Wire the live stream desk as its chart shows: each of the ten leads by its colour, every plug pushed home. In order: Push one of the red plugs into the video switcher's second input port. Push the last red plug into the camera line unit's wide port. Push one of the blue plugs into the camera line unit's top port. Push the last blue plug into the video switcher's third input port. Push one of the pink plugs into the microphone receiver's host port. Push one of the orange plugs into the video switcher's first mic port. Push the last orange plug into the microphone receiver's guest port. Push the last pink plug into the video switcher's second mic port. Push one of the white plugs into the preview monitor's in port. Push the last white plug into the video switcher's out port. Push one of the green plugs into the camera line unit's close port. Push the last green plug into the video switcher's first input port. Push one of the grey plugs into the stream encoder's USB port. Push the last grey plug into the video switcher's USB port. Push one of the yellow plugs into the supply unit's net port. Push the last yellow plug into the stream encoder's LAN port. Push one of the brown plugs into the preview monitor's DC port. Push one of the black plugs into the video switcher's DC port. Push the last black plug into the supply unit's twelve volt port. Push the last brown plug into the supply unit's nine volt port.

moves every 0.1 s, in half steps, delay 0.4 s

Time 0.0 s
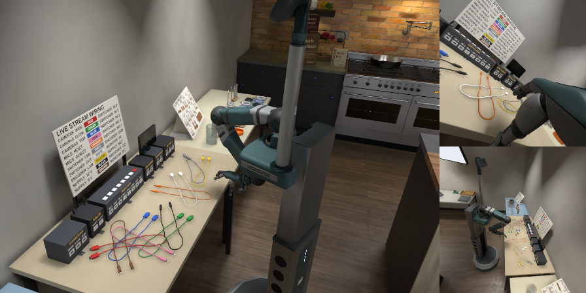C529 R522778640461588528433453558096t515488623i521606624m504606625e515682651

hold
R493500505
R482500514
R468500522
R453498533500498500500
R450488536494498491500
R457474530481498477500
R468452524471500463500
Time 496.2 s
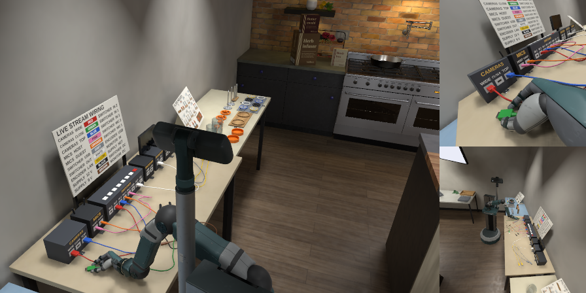C529 R386803519411542482480500598009t515528625i515561626m507543574e473704482

Rm500500497
Ri504472487m500500497
Rm500500497
hold
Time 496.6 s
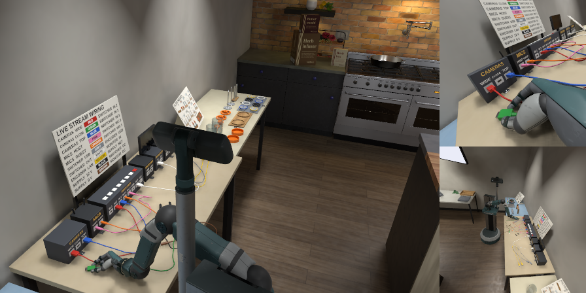C529 R386803519411542482480500598007t515530624i517559626m507543571e473704482

Rm500500497
R500498500
R500486500m500500497
R502470500
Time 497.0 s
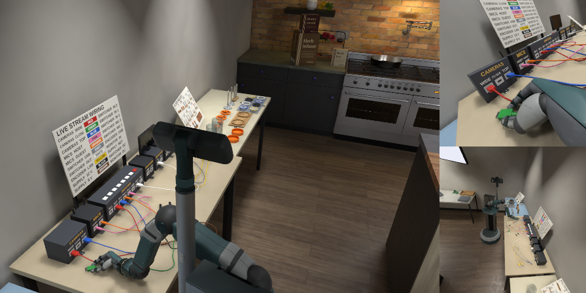C529 R386803519411542482480500598006t515530624i517559626m507544568e473704482

R507448507500502498500
R515432517497504496500m500501498
R536430540497508493500
R556432563494514489500
R572434578492518487500
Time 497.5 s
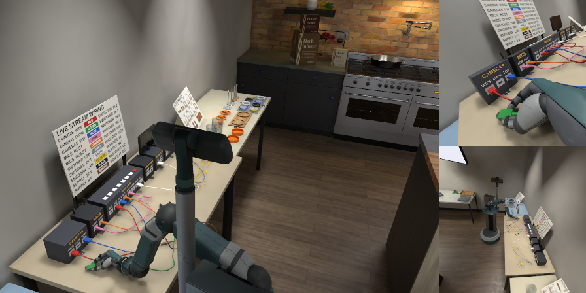C529 R386800519411542482480500598006t514530624i516559626m507544564e474702482

R579438585491520485500
R582442590489520486500
R582446592489522486500
R585448594489522486500
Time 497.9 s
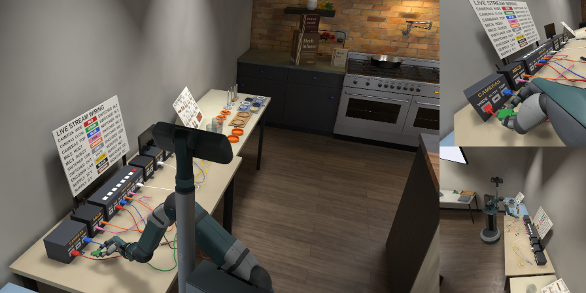C529 R393785528412546487487503599007t514530624i516559626m507545563e483688482

R585450596489522486500
R585452596488522488500
R585454598488522488500
R587454598488522488500
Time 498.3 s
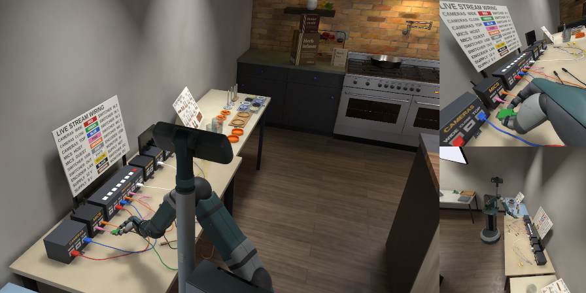C529 R411773547416554496502512599007t514530624i516559626m507545562e498675484

R590456599486522488500
R588458600486522488500
R590462599486520490500
R590468599486520490500
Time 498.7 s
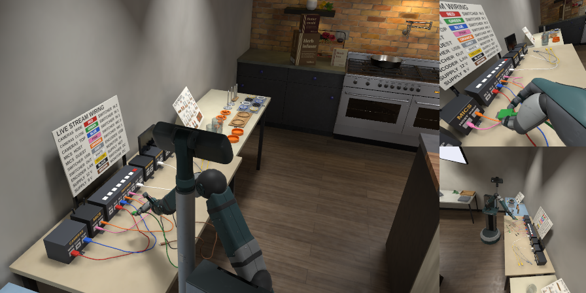C529 R429763567421561504520520596007t514530624i516559626m507545562e509669486

R587474596486520492500
R572482578489516494500
R553488555493510495500
R530494529497506496500
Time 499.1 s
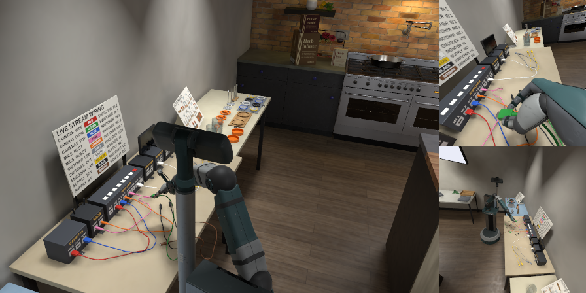C529 R447754588427568509537528589007t514530624i516559626m507545562e516669490

hold
hold
R502500502
hold
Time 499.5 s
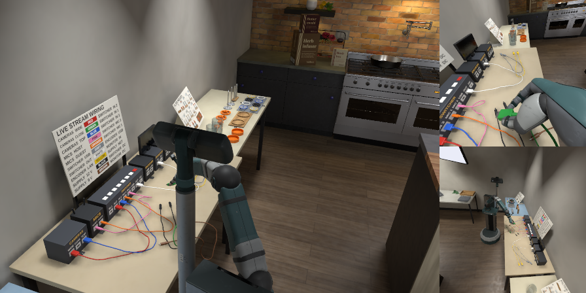C529 R462750604432572511548533581007t514530624i516559626m507545562e520673498

hold
R500500498500500500500
R500496500
R498478511
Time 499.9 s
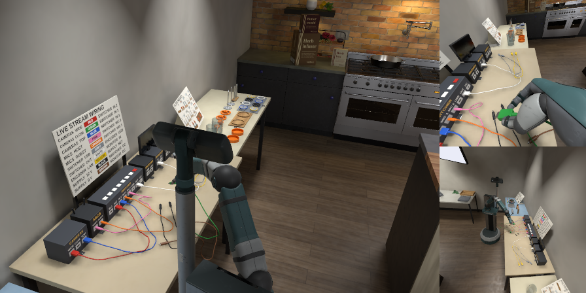C529 R463750606432572511549533581007t514530624i516559626m507545562e520673498

R496456521498502500500
R494426534
R492406544498502500500
R493416540498502500500
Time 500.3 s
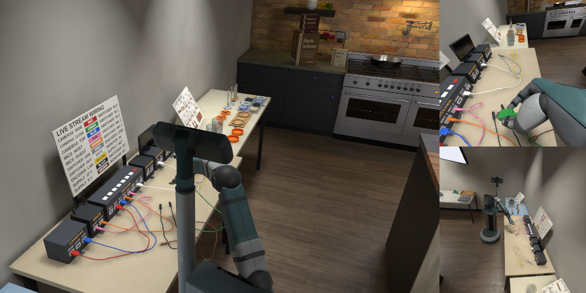C529 R463750606432572511549533581007t514530624i516559626m507545562e520673498

R495442527
R496470513500502502500
hold
hold
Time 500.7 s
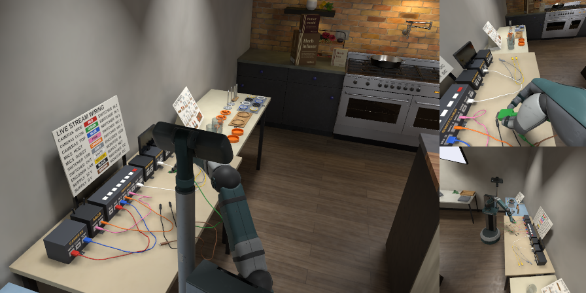C529 R462735613432573511550534580007t514530624i516559626m507545562e519676501

R500500500
hold
B498500500
B492500499
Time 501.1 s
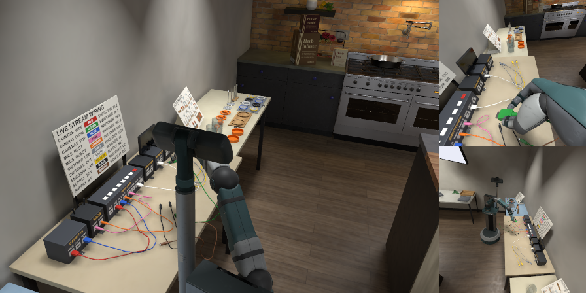C529 R461727616432572512551535579007t514530624i516559626m507545562e519679504

B483500497
B474500496
B465500494
B456500493
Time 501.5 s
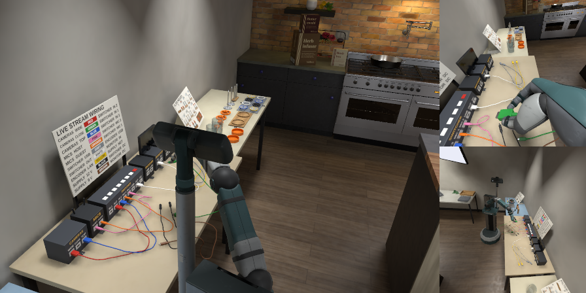C529 R461727616432572512551535579007t514530624i516559626m507545562e519679503

B449500491
B443501491
B438501490
B434501491
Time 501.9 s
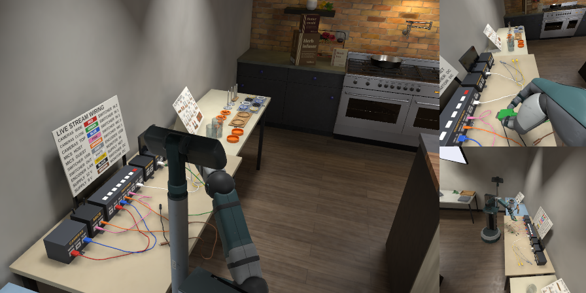C529 R458727608432572512551535578007t514530624i516559626m507545562e514679494

B432501491
B431501490
B431501490
B432501490
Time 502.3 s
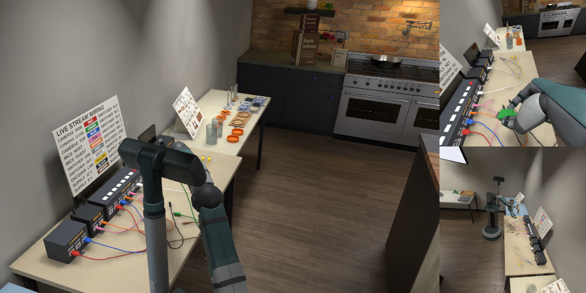C529 R450727590432572514554535577007t514530624i516559626m507545562e503679474

B434501490
B439501492
B445500493
B452500494
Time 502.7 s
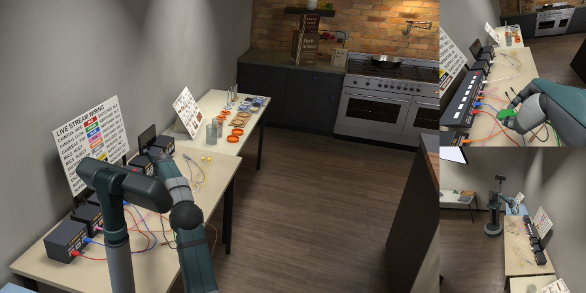C529 R439727567433572517556535575007t514530624i516559626m507545562e488679450

B459500493
B467500494
B476500496
B485500497
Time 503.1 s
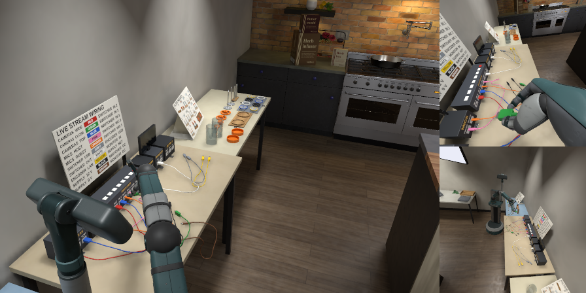C529 R428727547433572518558535574007t514530624i516559626m507545562e475679429

B494500501
B499500512
B501500530
R496500499 B501500546
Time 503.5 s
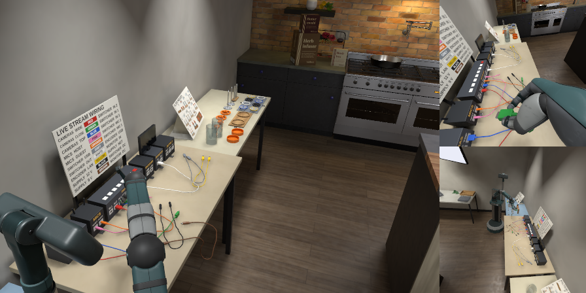C529 R422727536434572520559535573007t514530624i516559626m507545562e467679417

B500500554
R500500498 B500500551
B500500539
R502498502t506528489 B500500521
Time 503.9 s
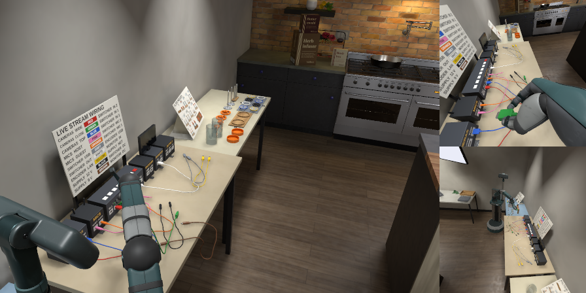C529 R415727533433572517556535575007t514530624i516559626m507545562e463679416

hold
R504500501
hold
hold
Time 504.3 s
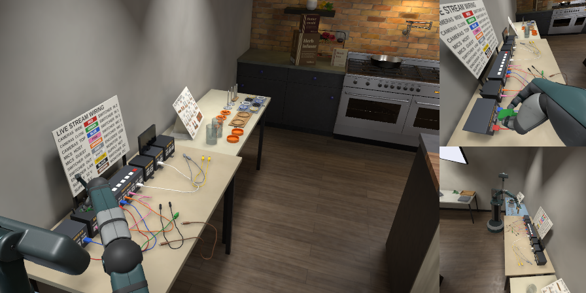C529 R387727521431572507545535582007t514530624i516559626m507545562e453679413

hold
hold
hold
R499520504505500503500t503528489
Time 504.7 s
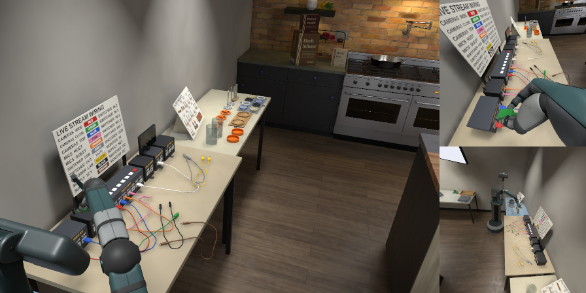C529 R386727521431572506544535583007t515530624i516559626m507545562e452679413

R496546511511500506500
R493578520520500510500
R490604524525500514500
R489618527527500515500
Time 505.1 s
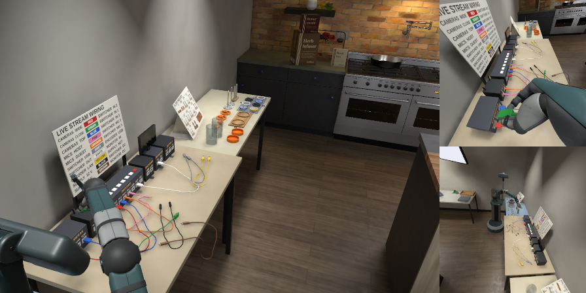C529 R386727521431572506544535583007t516530624i516559626m507545562e452679413

R489620528530500517500
R491620528532502516500
R491620528530502517500
R489618528527500515500
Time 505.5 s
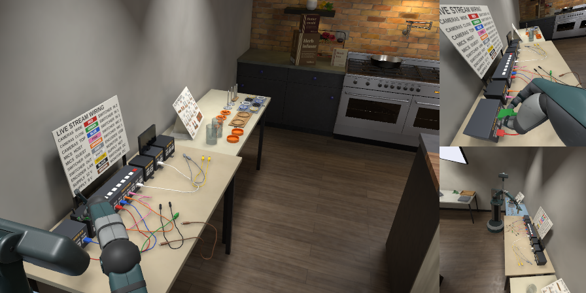C529 R384743525427566515542527587007t515530624i516559626m507545562e451680414

R489610527525500514500
R485592519518500509500
R484574513509500504500
R487552508505500503500
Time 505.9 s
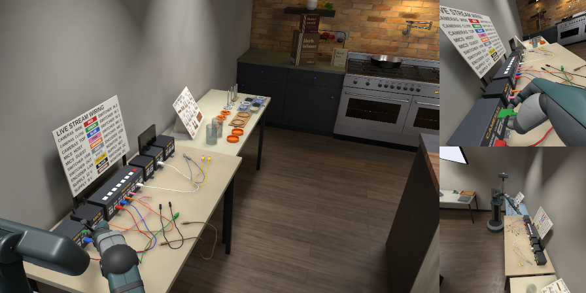C529 R381768531420553528540512591007t515530624i516559626m507545562e447694423

R493534503502500502500
R496514503
hold
hold
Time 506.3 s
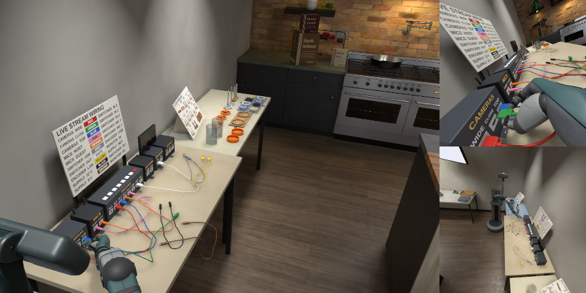C529 R377788536417544534539503592007t515530624i516559626m507545562e443713429

hold
hold
hold
R489502504500500500500
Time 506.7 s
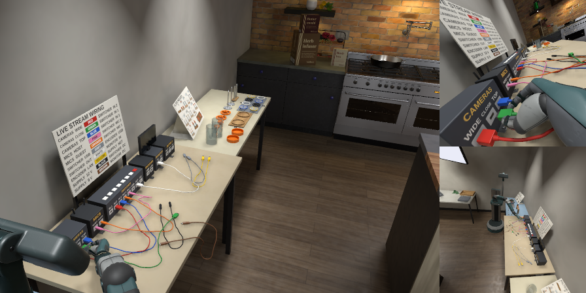C529 R376793537416543534538502592007t515530624i516559626m507545562e442718430

R477502506498498500500
R479502506
R487502505500498500500
R489500504504498499500
R488500502508498499500
R490500502510498498500
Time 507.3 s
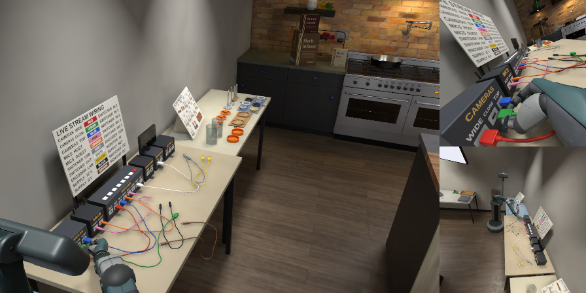C529 R373793538416543533538503593007t515530624i516559626m507545562e441720430

R492498501508498499500
R490498500496500503500
R488500500485504505500
R488500500479504506500
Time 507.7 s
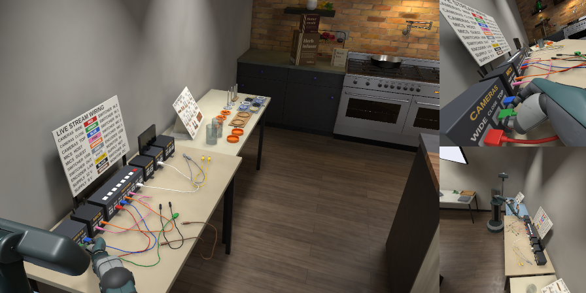C529 R371793538416543533537501593007t514530624i516559626m507545562e441723430

R488500500481504506500
R488498500494500501500
R486500501508496499500
R484502501512494498500
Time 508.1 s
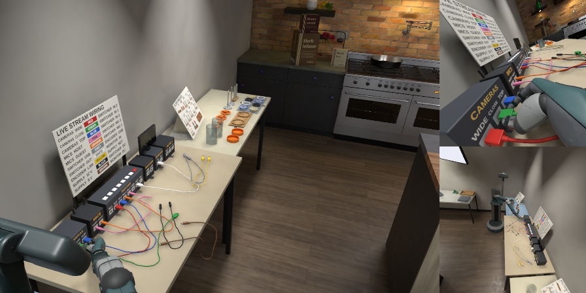C529 R371793538415542532537503593007t514530624i516560626m507545562e441723430

R480502502512496498500
R478502502508496499500
R480502502
hold
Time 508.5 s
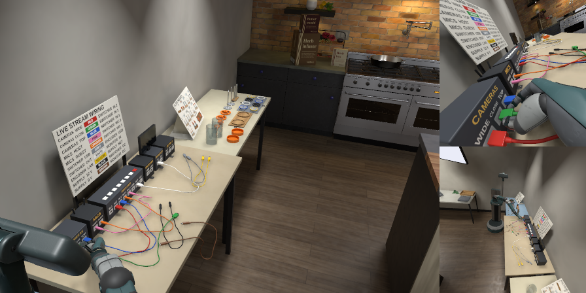C529 R370793539415543531538509592006t513531624i516560626m507545562e440723430

R482502501
hold
hold
R492498501t504522492i504476490
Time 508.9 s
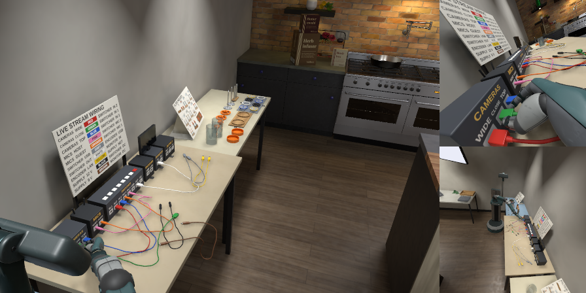C529 R369793539415542532537503593006t513531624i516560626m507545562e440725430

R500496500500500500500t501509498i501491497
R500496500t500499500i500501500
R500496500t500497500i499503500
Rt500495500i500504500
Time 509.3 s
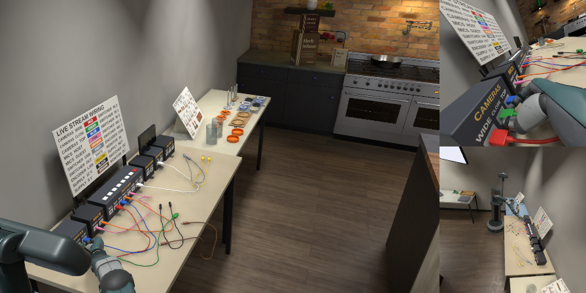C529 R369793539415542532537503593006t513531624i516560626m507545562e440725430

R498496500t502493500i500508499m500500502
R506486499500500500500t502495500m500499507
R515472495t502498500i499504499m500499505
R523452492500502498500t501501500m500500506
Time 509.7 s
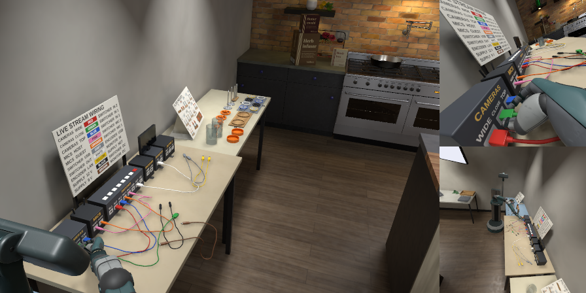C529 R369792539415542532537503593010t512528624i515563626m507545562e440724430

R526438485499500494500m499500506
R529432472491494475500
R533434457481484451500m500499503
R536432442475470431500m500500502
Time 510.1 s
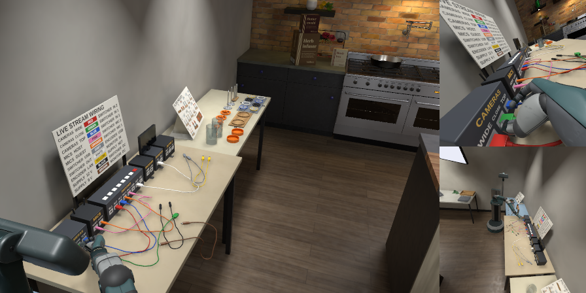C529 R371788538416542533537503593018t514523624i515569625m507544568e441720430

R537428434475458421500
R533420437484448424500
R529412446494442434500
R521402458508438444500
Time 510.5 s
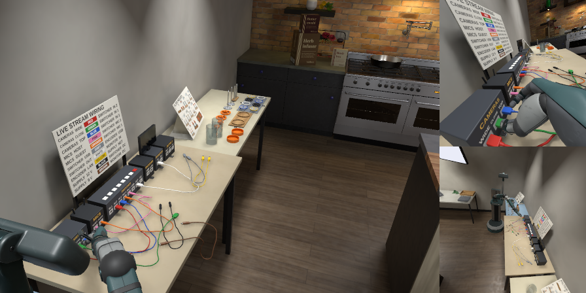C529 R379775531427564522531503595017t515524624i515569625m506543573e445701425

R509398472524438453500
R495402495544438463500
R481412516558444473500
R476434525558458481500
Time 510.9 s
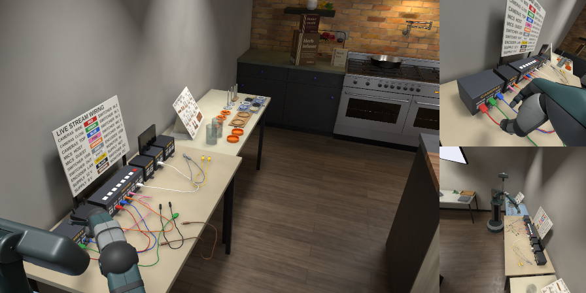C529 R387758518466594496495502600017t515524624i515569625m506543574e449685417

R480458524549472489500
R488482514528486495500
R495494505510496498500
hold
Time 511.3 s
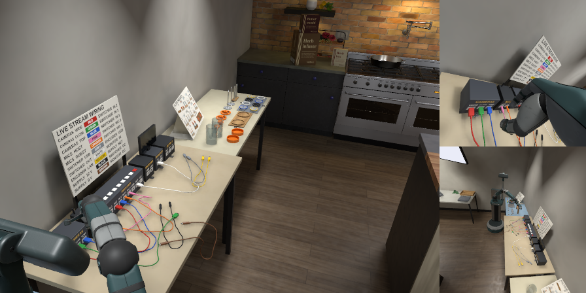C529 R386739519489597521452476584017t515524624i515569625m506543574e451677411

hold
hold
hold
B504500496
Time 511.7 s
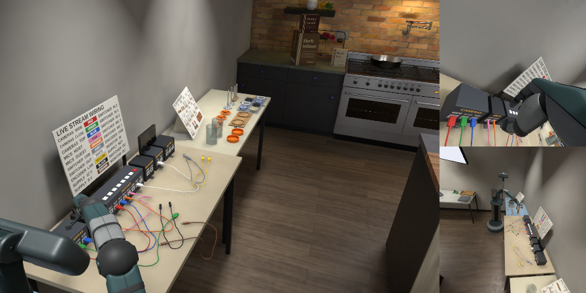C529 R384735522490593537443464574017t515524624i515569625m506543574e451675409

B515500483
B529499466
R508504509 B543498450
R507502507 B552497440
B556497435
B554497437
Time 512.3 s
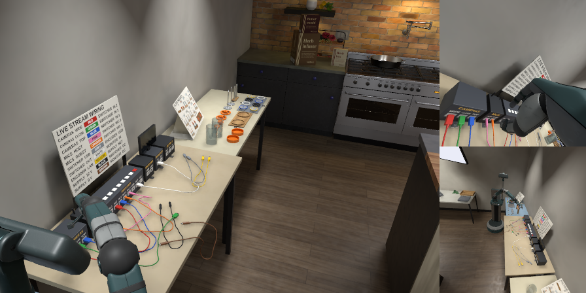C529 R388734525491592537445464575017t515524624i515569625m506543574e454675412

R499498496 B548497444
B537498457
B524499474
R493498495 B511500492
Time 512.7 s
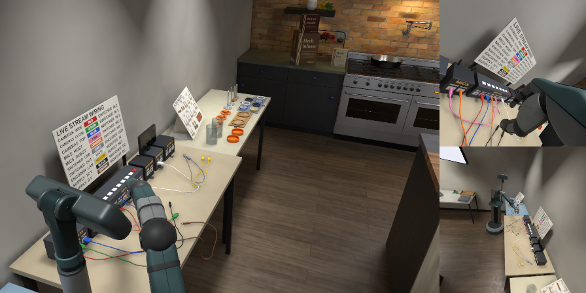C529 R433735557497593538459465584017t515524624i515569625m506543574e477675432

R493498495 B510500506
B521500517
B536500526
R505504507 B547501534
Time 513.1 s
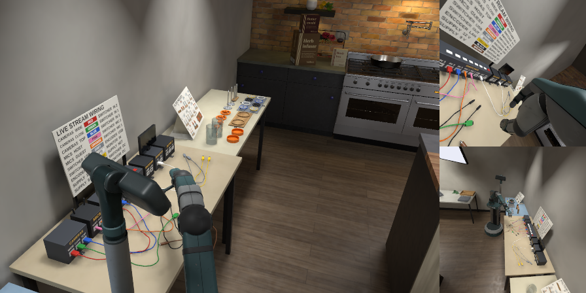C529 R470735575502593538470465589017t515524624i515569625m506543574e497675446

B555502541
R496500499500500500500 B560502543
R502500500 B561502542
B558502541
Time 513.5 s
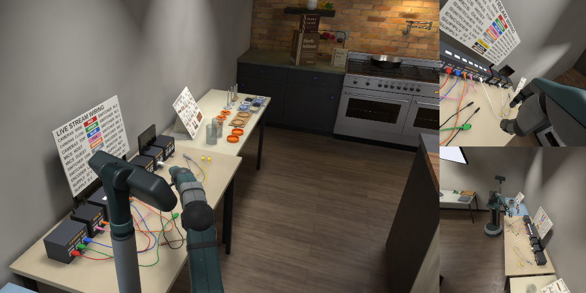C529 R468734579501592538467464587017t515524624i515569625m506543574e501675452

B552502537
B542501530
B530501521
R500498498 B517500512
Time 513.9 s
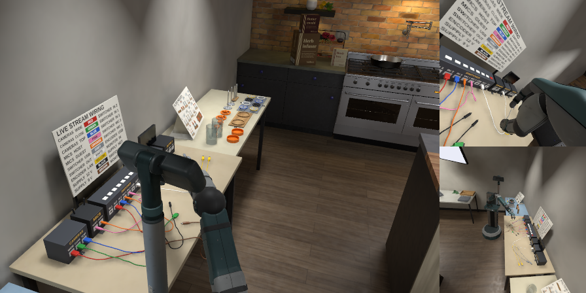C529 R460735593496593537456465583017t515524624i515569625m506543574e508675470

R500498498
hold
hold
hold
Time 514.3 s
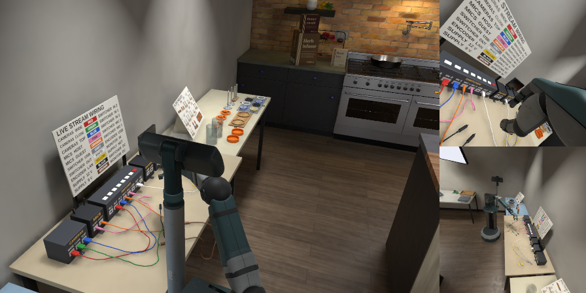C529 R452735602492593537449465578017t515524624i515569625m506543574e511675484

hold
hold
hold
R503526495502494491500t500497500i500503500
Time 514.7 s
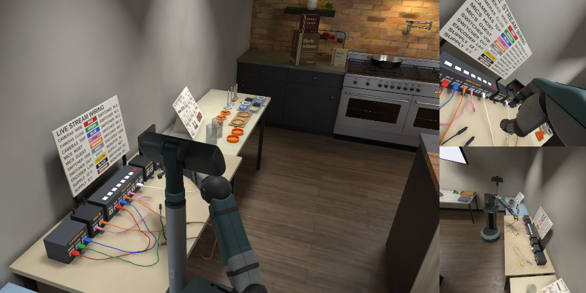C529 R451735602492593537448464578017t515524624i515569625m506543574e512675486

R504556491505486481500
R503592485508478468500
R507618480511470459500
R508632478512466455500
